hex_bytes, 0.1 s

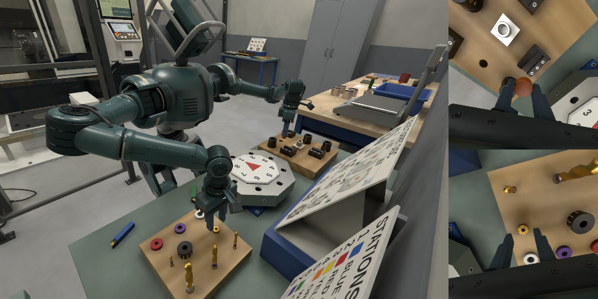R -4 478 397, 0 100 0, -71 0 -70, 36. L 298 407 853, 0 100 1, -30 0 -96, 31. Base. Camera 1350, 2 51 86, 100 -4 0

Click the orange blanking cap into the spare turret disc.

800800800800800800AB58189618137FD7F27F5FFF800800800
